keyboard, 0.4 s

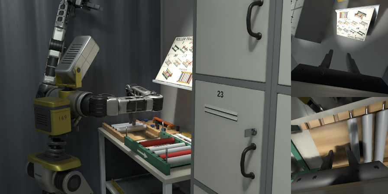R -84 466 1896, 0 100 0, -43 0 90, 38. L -261 -207 1879, 93 28 -24, 21 13 97, 41. Camera 551, 0 16 99, 100 1 0

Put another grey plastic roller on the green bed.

R> a22 f11 w47
